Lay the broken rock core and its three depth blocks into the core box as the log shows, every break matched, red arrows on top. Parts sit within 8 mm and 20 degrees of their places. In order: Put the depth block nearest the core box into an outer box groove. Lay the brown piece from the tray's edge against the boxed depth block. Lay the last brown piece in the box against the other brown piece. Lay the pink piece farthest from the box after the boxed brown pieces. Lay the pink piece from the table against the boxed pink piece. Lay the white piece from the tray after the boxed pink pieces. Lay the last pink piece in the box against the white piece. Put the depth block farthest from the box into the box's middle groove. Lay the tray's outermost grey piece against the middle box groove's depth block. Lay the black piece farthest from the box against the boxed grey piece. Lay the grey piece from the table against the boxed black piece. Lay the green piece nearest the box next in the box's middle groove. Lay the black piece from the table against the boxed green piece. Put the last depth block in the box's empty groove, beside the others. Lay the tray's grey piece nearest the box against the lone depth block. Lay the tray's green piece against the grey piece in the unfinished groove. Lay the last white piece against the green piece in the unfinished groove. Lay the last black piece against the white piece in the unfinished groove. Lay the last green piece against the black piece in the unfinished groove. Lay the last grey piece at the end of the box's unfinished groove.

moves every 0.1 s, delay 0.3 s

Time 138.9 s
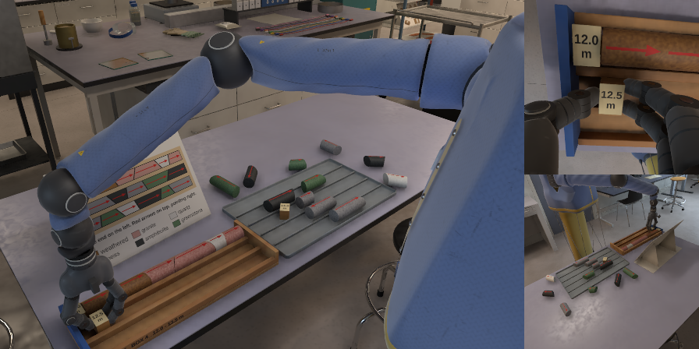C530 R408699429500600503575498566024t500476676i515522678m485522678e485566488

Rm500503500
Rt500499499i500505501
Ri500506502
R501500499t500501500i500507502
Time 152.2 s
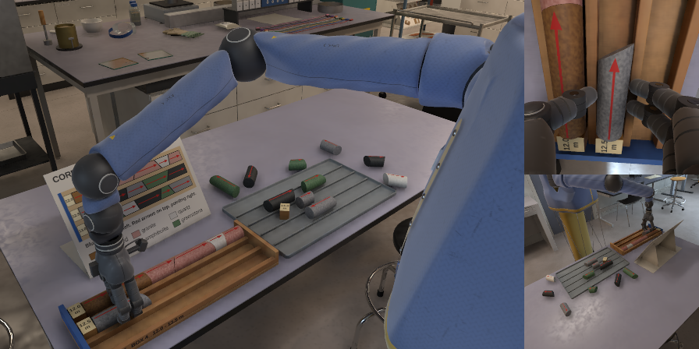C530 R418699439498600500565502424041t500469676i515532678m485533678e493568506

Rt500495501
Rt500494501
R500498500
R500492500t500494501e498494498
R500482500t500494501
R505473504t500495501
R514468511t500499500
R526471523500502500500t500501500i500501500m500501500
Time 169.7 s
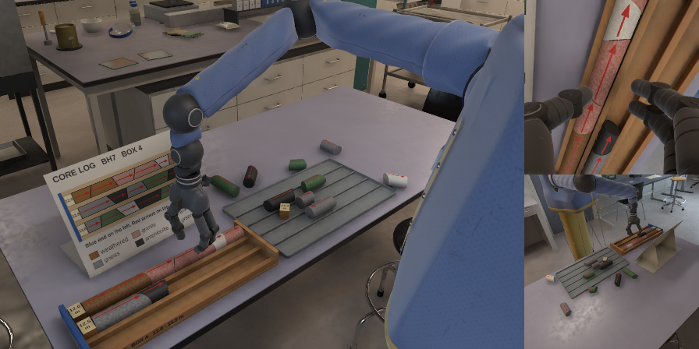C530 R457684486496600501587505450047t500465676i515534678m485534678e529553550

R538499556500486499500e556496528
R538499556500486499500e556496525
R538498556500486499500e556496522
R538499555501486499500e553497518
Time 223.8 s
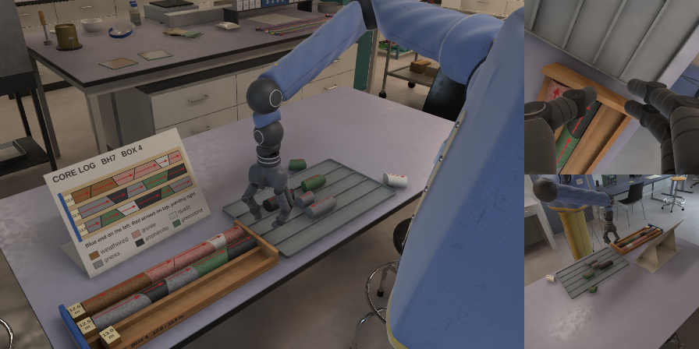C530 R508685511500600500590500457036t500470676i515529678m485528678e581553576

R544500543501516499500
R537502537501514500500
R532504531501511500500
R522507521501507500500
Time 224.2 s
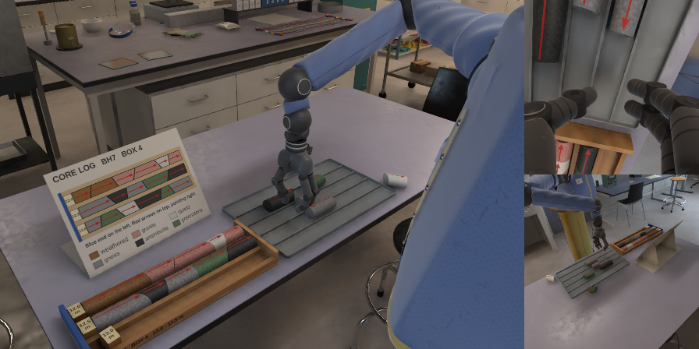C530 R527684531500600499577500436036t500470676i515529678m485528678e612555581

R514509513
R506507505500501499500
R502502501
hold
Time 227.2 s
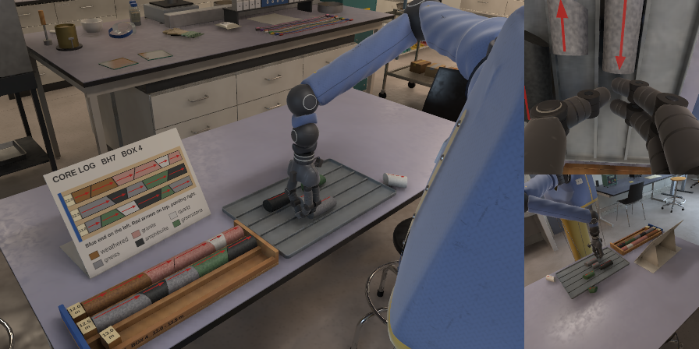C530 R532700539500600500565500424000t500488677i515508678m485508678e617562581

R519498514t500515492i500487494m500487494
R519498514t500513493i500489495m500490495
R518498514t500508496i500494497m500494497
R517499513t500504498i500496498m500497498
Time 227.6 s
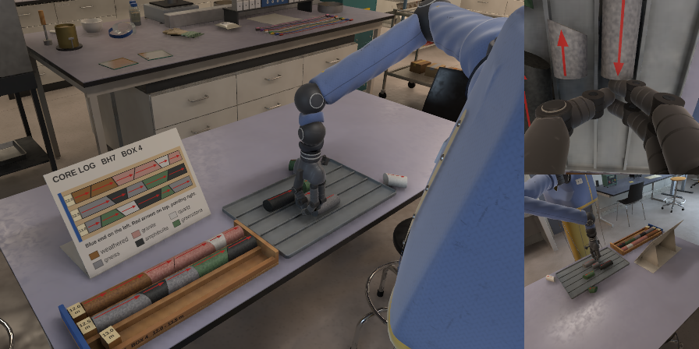C530 R538700543500600500564500423000t500493675i515505678m485504677e625563580

R514499511t500501500i500499500m500499500
R511498507t500499500i500501500m500501500
R505497502t500499500
R500496498e500496501
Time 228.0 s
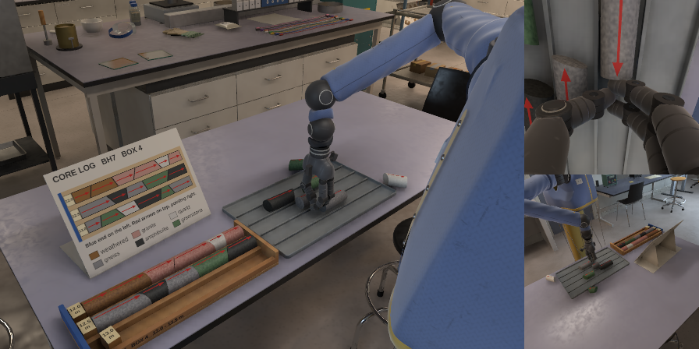C530 R545700550500600500564500423000t500493675i515504677m485504677e635563579

R497492497t500501500m500499500
R497487498i500499500
R499489498
hold
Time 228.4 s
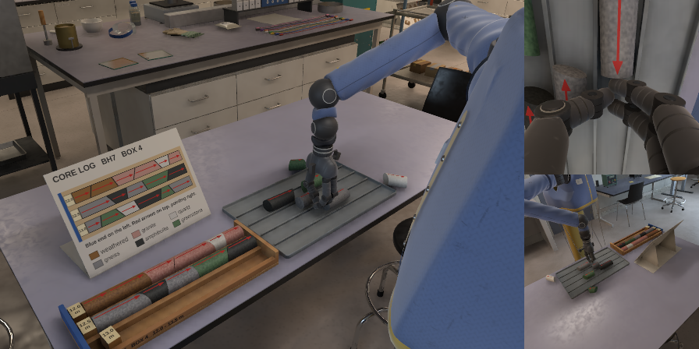C530 R547699551500600500564500423000t500492676i515505677m485505677e638562579

hold
hold
R500488499
R499477500t500495500i500505500m500505500
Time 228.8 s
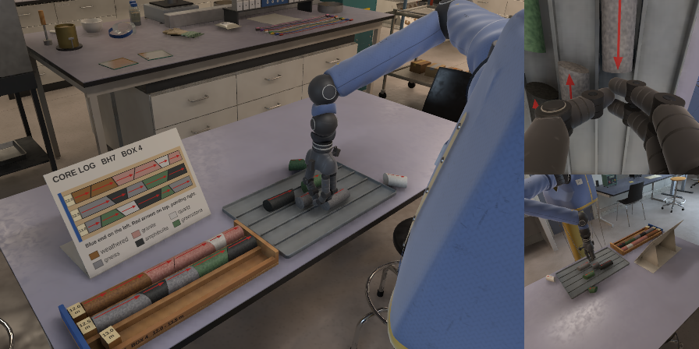C530 R546696551500600500564501423000t500492676i515505678m485505678e638561579

R493469507t500483501i500517501m500517501
R488471514t500480501i500525501m500525501
R481486521t500476500i500525500m500525500
R480503523
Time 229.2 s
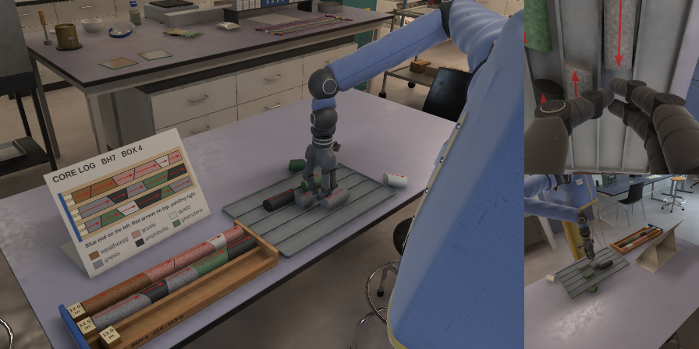C530 R546690551500600500564501423000t500490676i515507678m485507678e640560579

R486514516t500491500e482501502
R494514507500500500500
R499508501
hold
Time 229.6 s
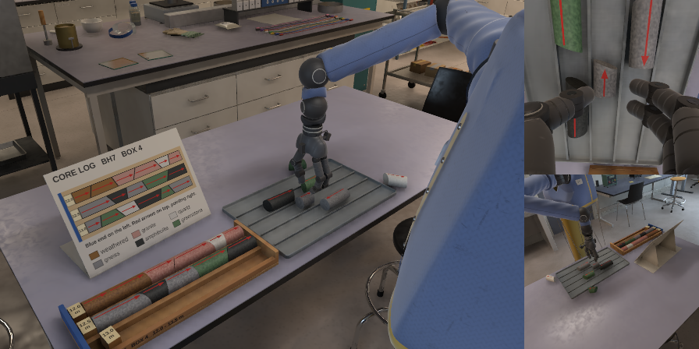C530 R538687560500600500564500423046t500465676i515533678m485533678e636558579

hold
hold
R500507499
R499516499
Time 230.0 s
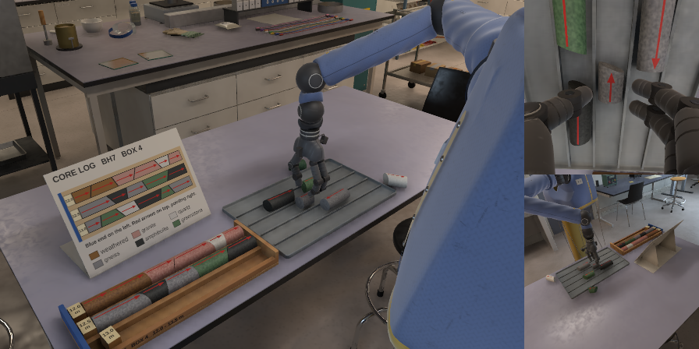C530 R538691561500600500564500423049t500464677i515535678m485535678e634558580

R500522499
R499521498501499500500
R500517498
R499511498
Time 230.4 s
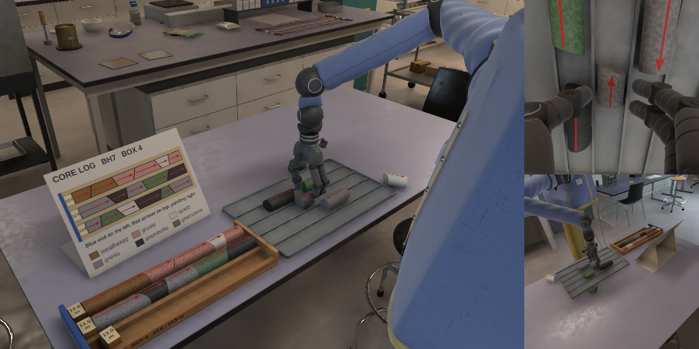C530 R537695561500600500564500423049t500464677i515535678m485535678e632560580

R500505499
R500501498
Rt500499500
hold
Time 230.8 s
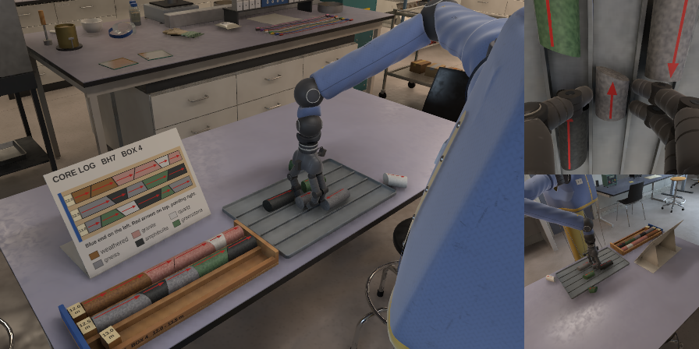C530 R537702561500600501565500424048t500464677i515535678m485535678e629563580

Rt500504500i500496500m500496500
Rt500505500i500495500
Rm500496500
Rt500505500i500495500m500496500
Rt500499500i500495500m500496500
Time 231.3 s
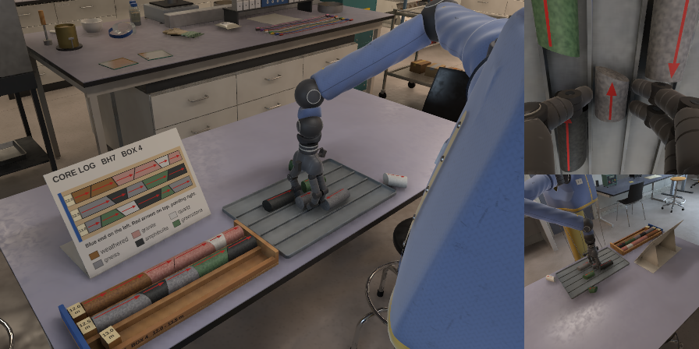C530 R537703561500600501565501424048t500464677i515534678m485534678e629563580

Rt500499500i500501500m500496500
Rt500511497i500493498m500493498
Rt500524492i500485495m500486496
Rt500532487i500477492m500479493
hold
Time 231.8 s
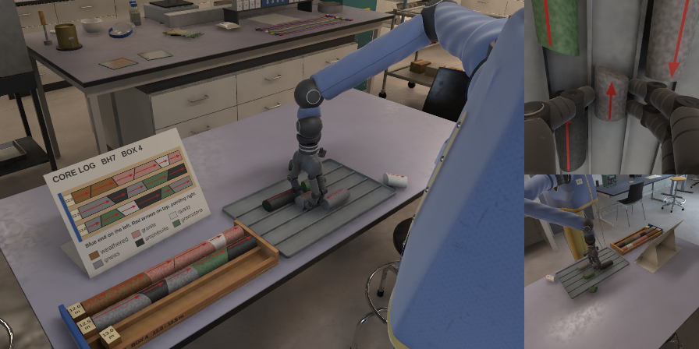C530 R537703561500600501565500424040t500467677i515530678m485529678e629563580

R501497499t500529488i500476492m500477492
R500489499
R500479499
R499467497e509489500
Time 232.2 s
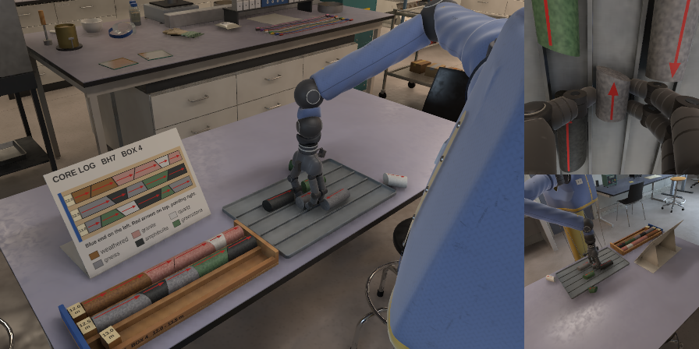C530 R537703561500600501565500424036t500471676i515529678m485529678e629563580

R497460494
R487462483
R477470471e475490502
R469482462e461492503
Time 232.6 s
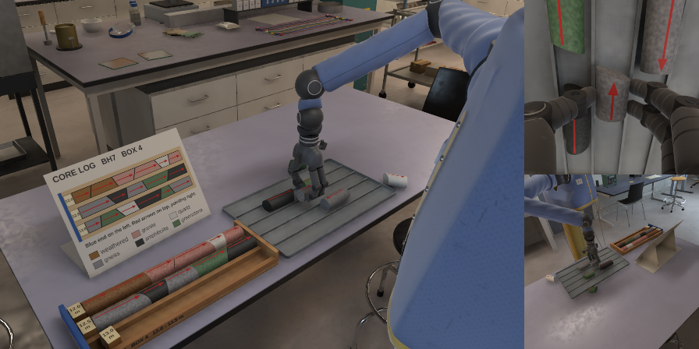C530 R537693560500600501565501424036t500471676i515529678m485529678e632560580

R465489458e453493502
R464495456e448497500
R464497455e447500498
R465498454e448503496
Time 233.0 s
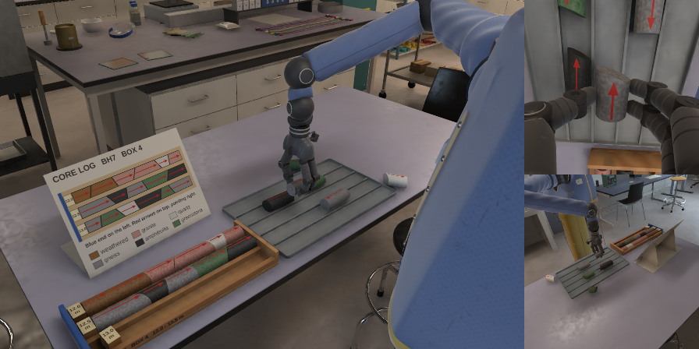C530 R527683548500600501565501424036t500471676i515529678m485529678e623556581

R465497455e449502494
R464498455e446502491
R464498455e448501490
R465498455e448501487
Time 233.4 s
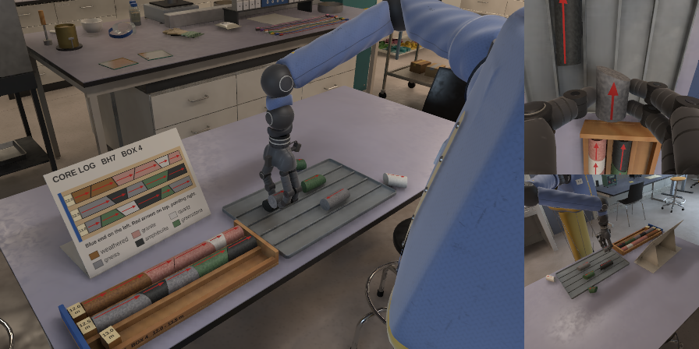C530 R512683530500600501565500424036t500471676i515529678m485529678e600555580

R464497455e447501484
R465498456e449503482
R465498456e452505481
R465499456499500501500e453505478
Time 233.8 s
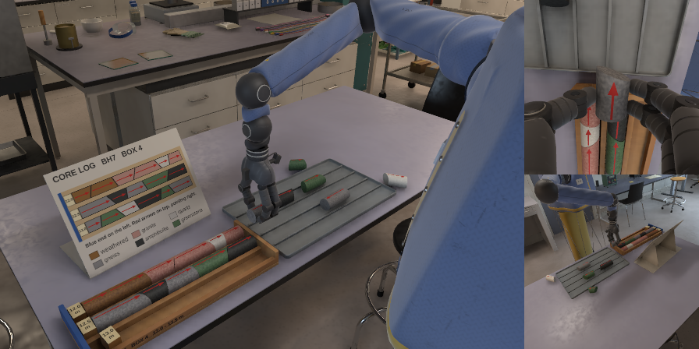C530 R497683512501600501565500424036t500471676i515529678m485529678e576555575

R464497455
R464497455
R466499456
R464498456e456504470
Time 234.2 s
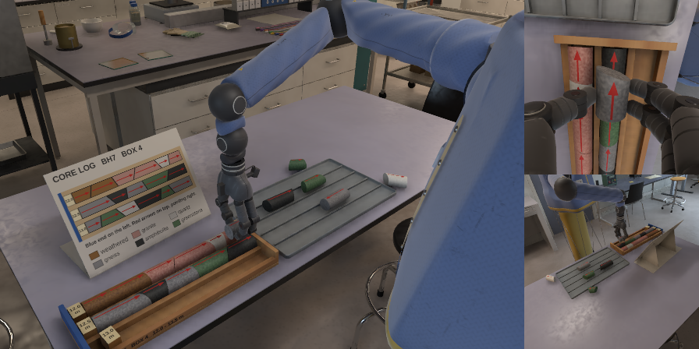C530 R481683493500600500565500424036t500471676i515529678m485529678e554556566

R464498455e456502467
R465498455e457504466
R465498455
R464497455
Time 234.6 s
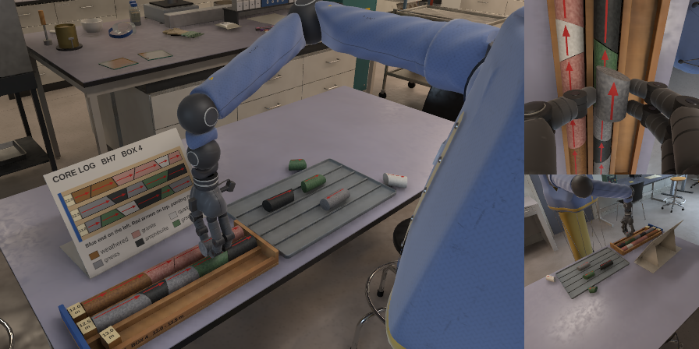C530 R466683475501600500565499424036t500471676i515529678m485529678e534558553

R465499455
R465498456
R465498456
R464499456
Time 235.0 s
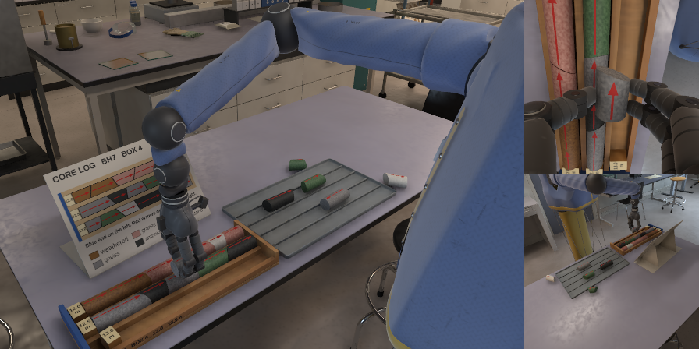C530 R451683457501600499565499424036t500471676i515529678m485529678e516560538

R465501456e466481450
R469505461
R474508467
R485513479
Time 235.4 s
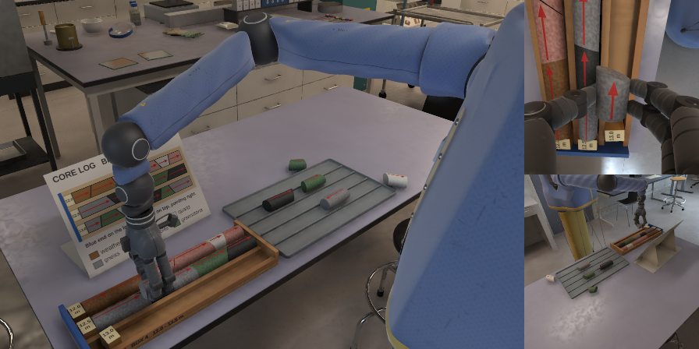C530 R436683438501600499565499424036t500471676i515529678m485529678e502562521

R492513490
R497507497
hold
R501498499
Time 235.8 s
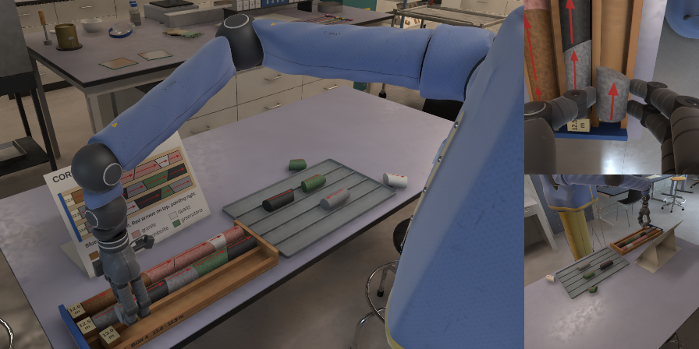C530 R427688427501600500565499424036t500471676i515529678m485529678e492560504

hold
hold
Rt500528490m500476492
R501499500
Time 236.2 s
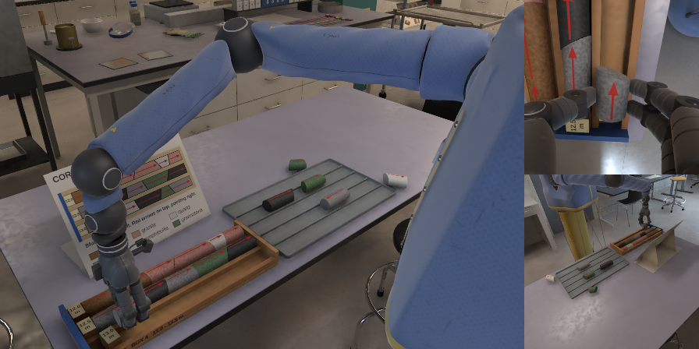C530 R426689426500600499565499424036t500471676i515529678m485529678e491562503

hold
hold
hold
R501507498501500501500
R501515497501500502500
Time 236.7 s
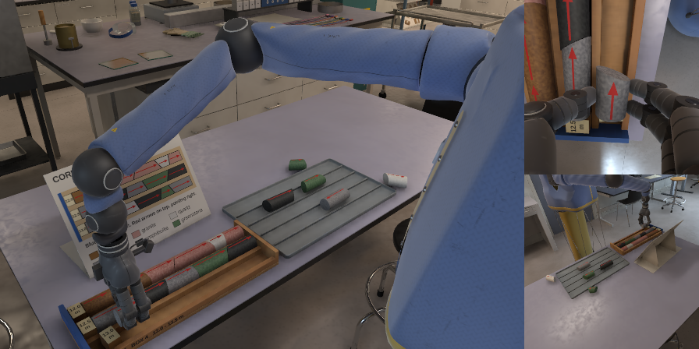C530 R426690427500600499565499424036t500471676i515529678m485529678e491562503

R498518494502500502500
R492513491502500503500
R488508487
R487504486501500502500
R488501488
